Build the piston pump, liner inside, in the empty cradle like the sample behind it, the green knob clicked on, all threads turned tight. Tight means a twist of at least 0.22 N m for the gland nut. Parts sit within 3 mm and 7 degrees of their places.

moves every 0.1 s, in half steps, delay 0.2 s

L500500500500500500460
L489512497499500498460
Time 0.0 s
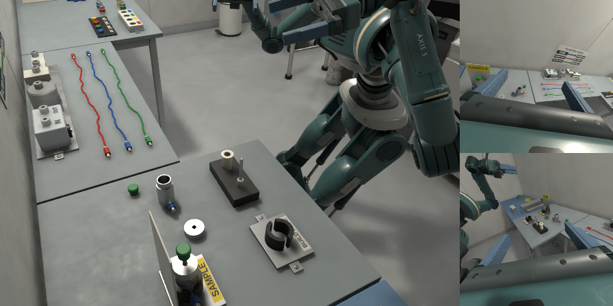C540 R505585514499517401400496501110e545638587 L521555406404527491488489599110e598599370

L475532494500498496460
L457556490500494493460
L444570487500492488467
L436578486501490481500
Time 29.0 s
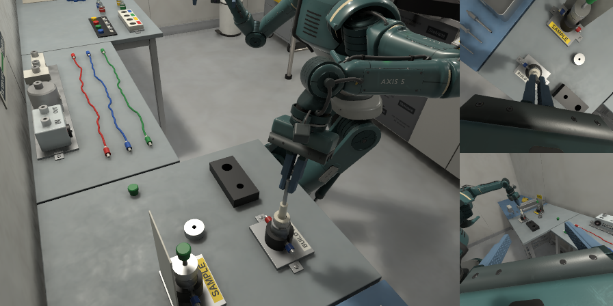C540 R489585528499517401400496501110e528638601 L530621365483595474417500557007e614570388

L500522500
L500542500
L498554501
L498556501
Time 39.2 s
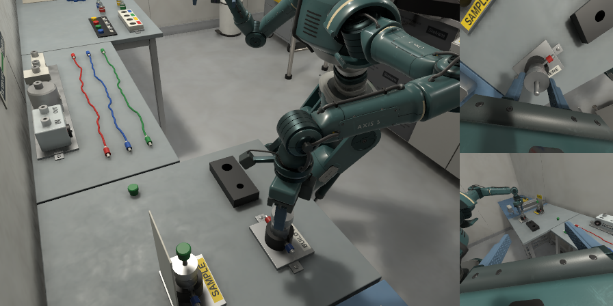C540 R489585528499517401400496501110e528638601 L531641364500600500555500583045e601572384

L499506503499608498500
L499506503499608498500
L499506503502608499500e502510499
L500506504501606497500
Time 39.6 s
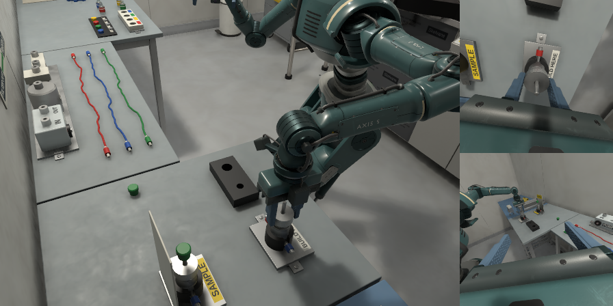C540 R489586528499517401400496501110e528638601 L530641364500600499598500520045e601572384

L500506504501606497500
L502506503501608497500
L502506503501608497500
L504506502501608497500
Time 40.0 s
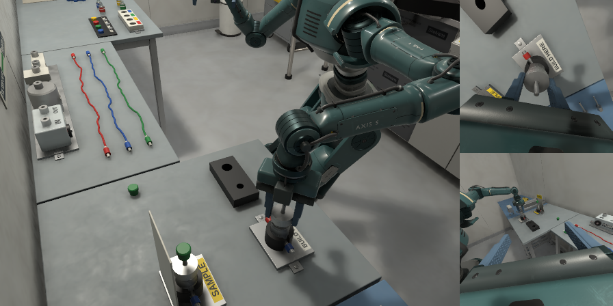C540 R489586528499517401400496501110e529638601 L530641364500600499583500444045e601573384

L504506502501608497500
L504506502501608497500
L504506502499606498500
L505506501499606498500
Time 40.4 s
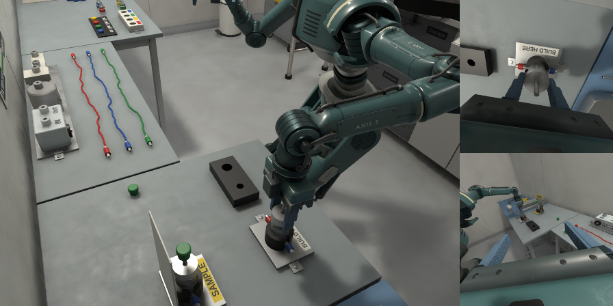C540 R489586528499517401400496501110e529638601 L530641364499600500518500402045e601573384

L505506501499608498500e500504500
L504506500500608496500
L504506500498606497500
L506506499499606498500
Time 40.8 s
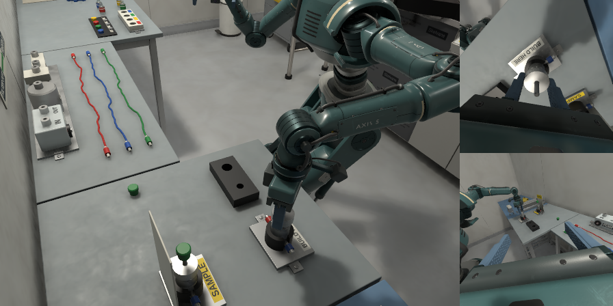C540 R489586528499517401400496501110e528638601 L530641365499600500443499418045e601573384

L506506499499606498500
L505506497499606498500
L505506497499608498500e502508499
L502506496499608498500
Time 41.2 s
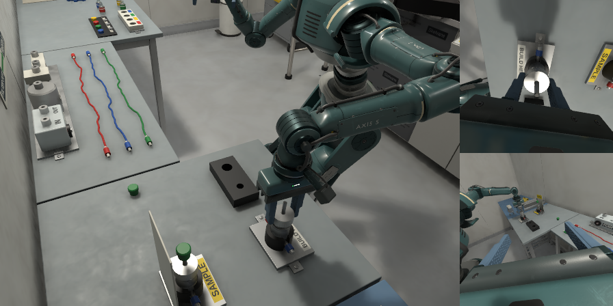C540 R489585528499517401400496501110e528638601 L530641365500600500402500482045e601573384

L502506496499606498500
L502506496497606499500
L502506496498608501500
L502506496500600500500
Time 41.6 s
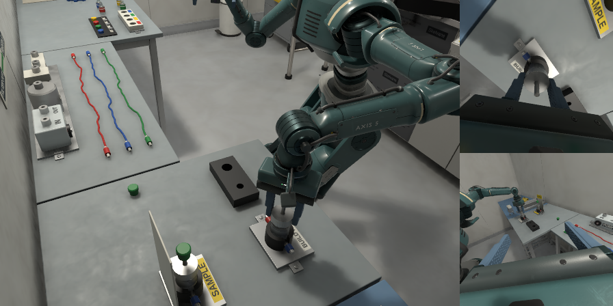C540 R489586528499517401400496501110e528638601 L530641365500600500418500557045e601573384

L501506497499562498500
L501506497499524498500
hold
hold
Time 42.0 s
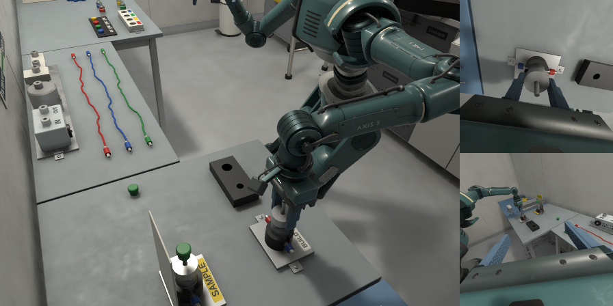C540 R489585528499517401400496501110e528638601 L531641364500600500462500592045e601573384

L501506497500500500510
L499506498500500500509
hold
hold
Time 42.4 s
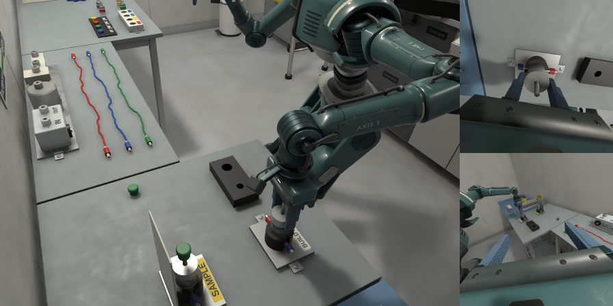C540 R489585528499517401400496501110e528638601 L531642364500600500463500593053e601573384

L503498501499494498500
L502498499500456500500
L500500500500416500500
L500498500500398500500
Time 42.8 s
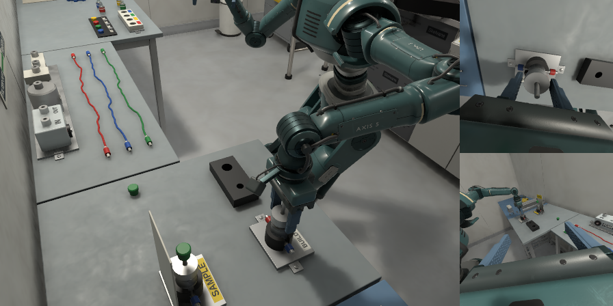C540 R489585528499517401400496501110e528638601 L531642364500600500458500591054e601573384

L498498501500396500500e500502500
L500498500498394501500
L500498500498394501500
L500498500500394500500
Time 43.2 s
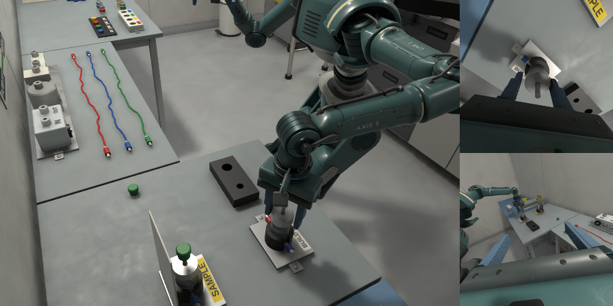C540 R489586528499517401400496501110e528638601 L530642364500600500407500537054e601573384

L498500501501394502500
L498500501501394502500e502508499
L500500500500394500500
L499500498500394500500
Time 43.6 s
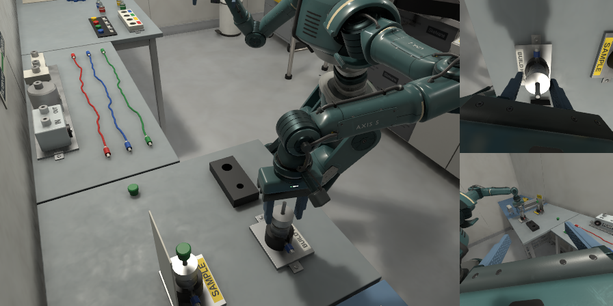C540 R489585528499517401400496501110e528638601 L530641364500600500408500460054e602573384

L500500500500394500500
L500500500500394500500
L500500500500396500500
L500500500501396502500
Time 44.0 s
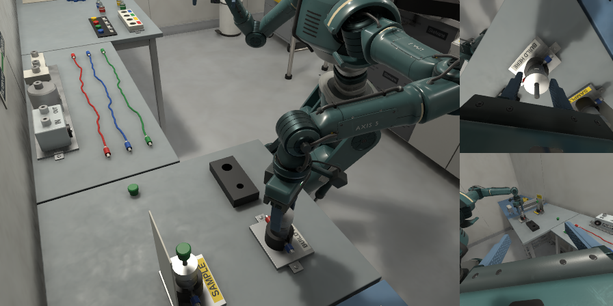C540 R489586528499517401400496501110e529637601 L530641364500600500464500407054e601573384

L500500500501394502500
L500500500500394500500
L500500500500394500500
L500500500500394500500
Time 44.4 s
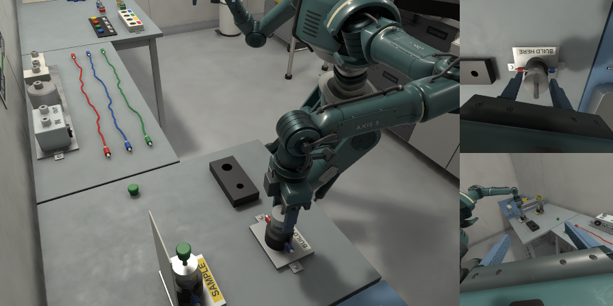C540 R489585528499517401400496501110e529637601 L530641364500600500541500409054e601572384

L500500500500394500500e503502501
L500500500498394501500
L500500500498394501500
L500500500501394502500
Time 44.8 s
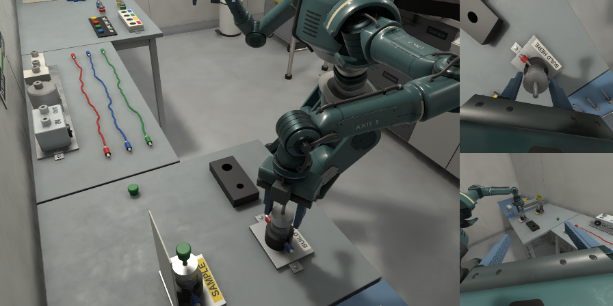C540 R489585528499517401400496501110e528638601 L530641364500600500594500465054e601572384

L500500500501394502500
L500500500500394500500e500502500
L500500500500396500500
L500500500500396500500
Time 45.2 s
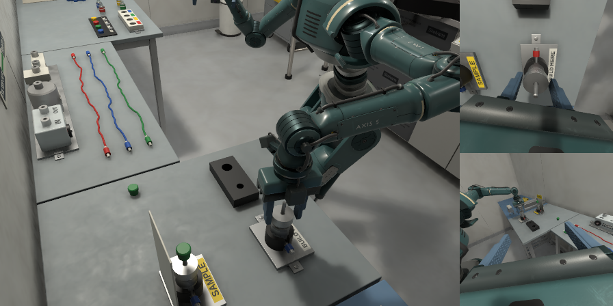C540 R489585528499517401400496501110e528638601 L530641364500600500591500542054e601572384

L500500500501394502500
L500500500501394502500
L500500500500402500500e502506499
L500500500500438500500
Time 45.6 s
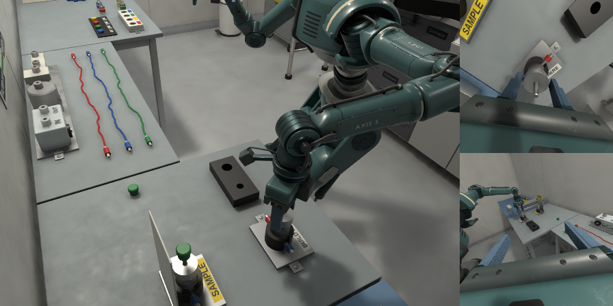C540 R489585528499517401400496501110e528638601 L530641364500600500534500594054e601572384

L500500500500478500500
hold
L500500500
L500500500498500501484
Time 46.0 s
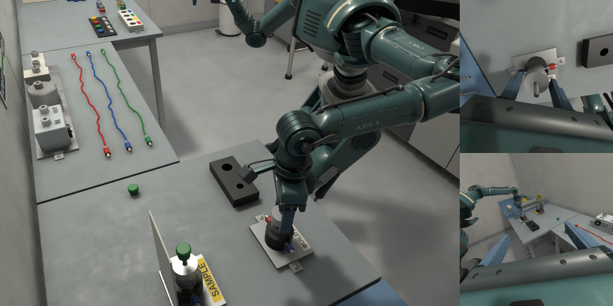C540 R489586528499517401400496501110e529637601 L530641364500600500497500600054e601572384

hold
hold
hold
L500500500502508499500
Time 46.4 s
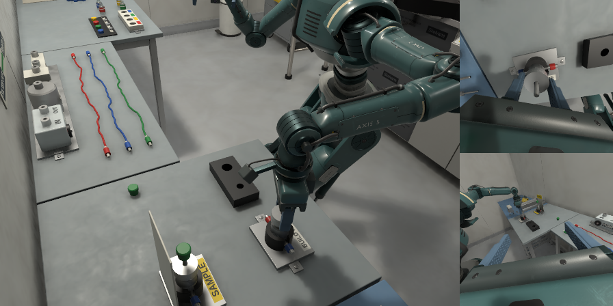C540 R489585528499517401400496501110e529637601 L530641364500600499497501600046e601572384

L500500500500544500500
L500500500499584498490
L500500500499602498500
L501500502499604498500
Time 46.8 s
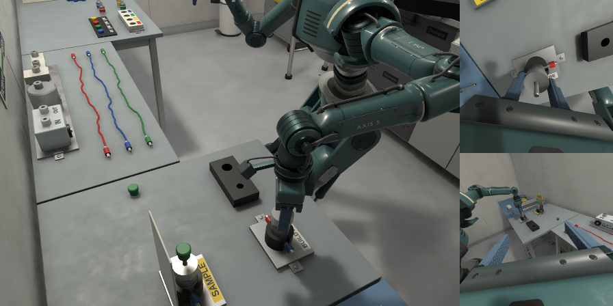C540 R489585528499517401400496501110e529637601 L530641364500600499529501596046e601572384

L501502502502606499500
L501502502501606497500
L501502502501606497500
L501502502501606497500
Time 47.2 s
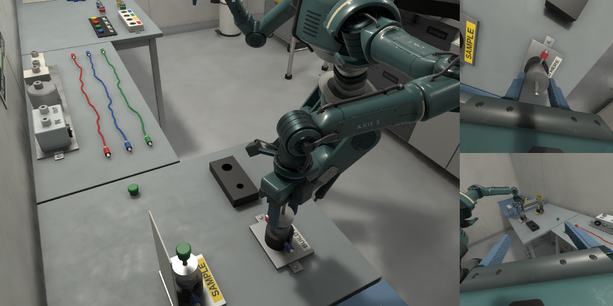C540 R489585528499517401400496501110e529637601 L530641364500600499588501547046e601572384

L501500502501606497500e500506500
L501500502501606497500
L504502502499606498500
L504502502499606498500
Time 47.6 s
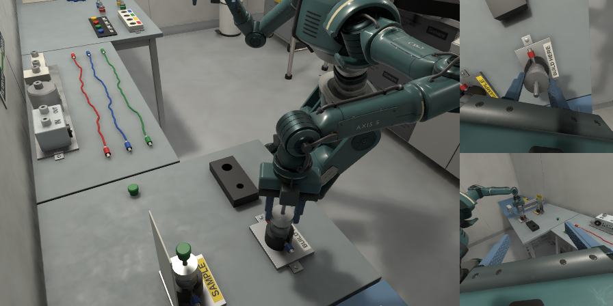C540 R489586528499517401400496501110e528638601 L530641364500600500596500471046e601573384

L503502501501606497500
L503502501500606496500
L503502501499606498500
L503502501499606498500e502508499
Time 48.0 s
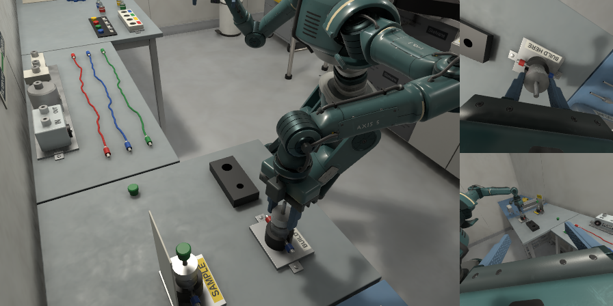C540 R489585528499517401400496501110e528638601 L530641364499600500546500411046e601572384

L503502501499606498500
L503502501499606498500
L502502499499606498500
L503502498499606498500
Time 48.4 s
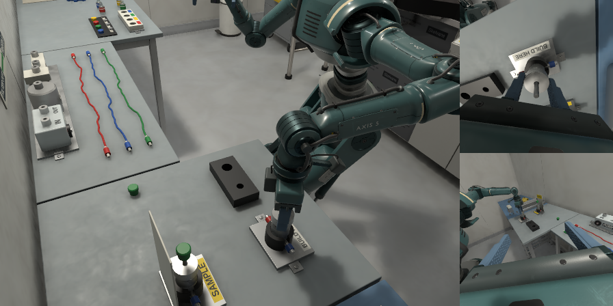C540 R489586528499517401400496501110e528638601 L530641364499600500469500405046e601573384

L503502498499606498500
L502502499497606499500
L502502499497606499500
L502500499499606498500
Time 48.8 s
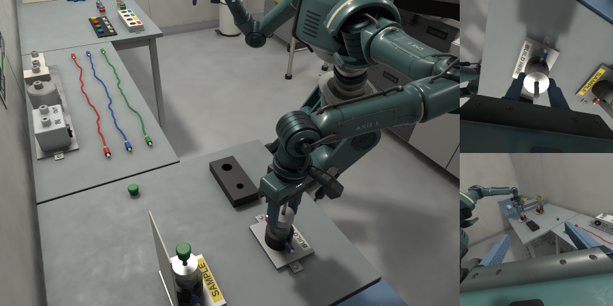C540 R489586528499517401400496501110e528638601 L530641364500600500411500455046e601573384

L501500497499606498500e502508499
L501500497500606500500
L501500497500606500500
L500500500498606501500
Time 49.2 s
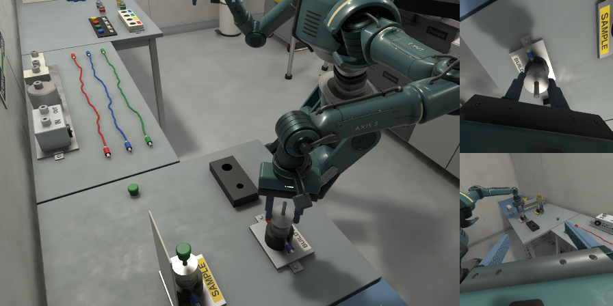C540 R489585528499517401400496501110e529637601 L530642364500600500405500532046e601574384

L500500500498606501500
L500500500500598500500
L500500500500562500500
hold
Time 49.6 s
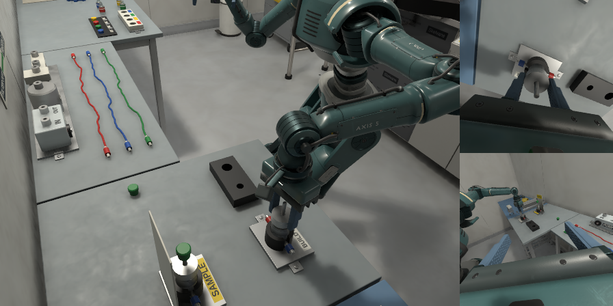C540 R489586528499517401400496501110e529637601 L530642364500600500455500589046e601573384

hold
hold
L498500501500500500510
L498500501500500500508
hold
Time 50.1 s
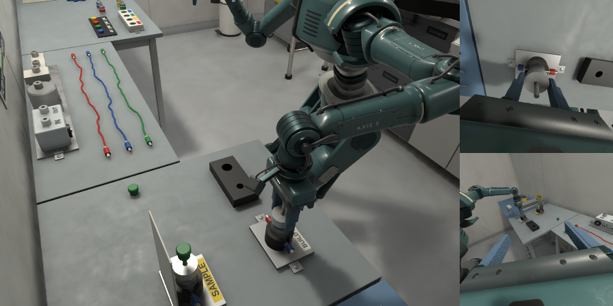C540 R489585528499517401400496501110e529637601 L530642364500600499464501593046e601573384

hold
L500500500500476500500
L500500500500434500500
L500500500501406502500
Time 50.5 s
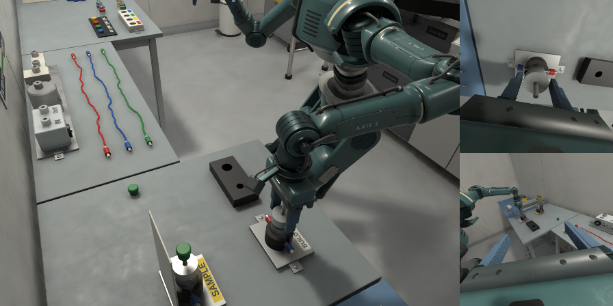C540 R489585528499517401400496501110e529637601 L530642364500600500462501592054e601573384

L500500500501396502500
L502500499500394500500e500504500
L502500499500394500500
L500500500500394500500
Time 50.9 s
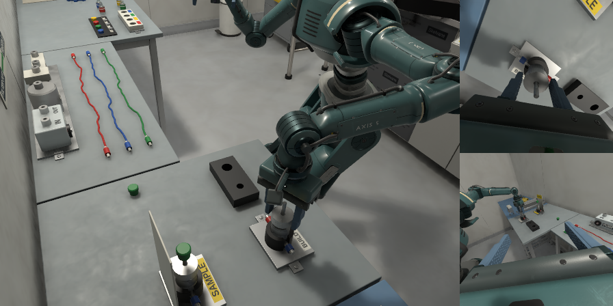C540 R489585528499517401400496501110e528638601 L530642364500600500412500547054e601573384

L500500500500394500500
L500500500500394500500
L500500500500394500500
L500500500500394500500e500502500
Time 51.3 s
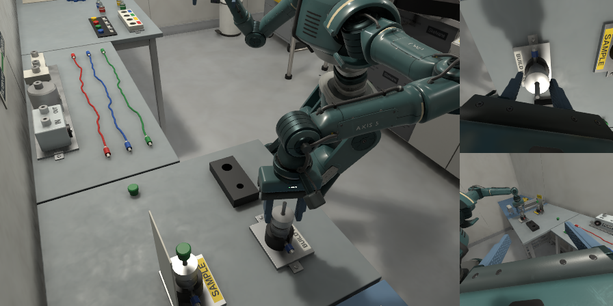C540 R489585528499517401400496501110e528638601 L530642364500600500405500470054e601573384

L500500500500394500500
L500500500500394500500
L500500500499394503500
L500500500499394503500
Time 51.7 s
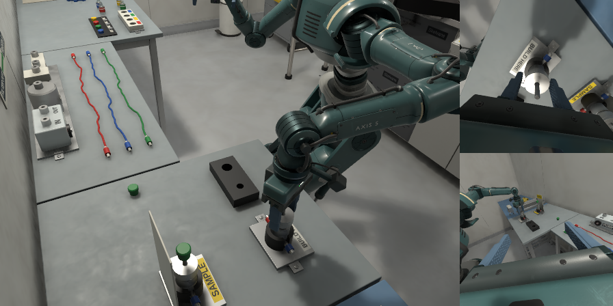C540 R489585528499517401400496501110e528638601 L530642364501600500455500411054e601573384

L500500500500394500500e499508498
L498500501500396500500
L498500501501396502500
L502502499501394502500
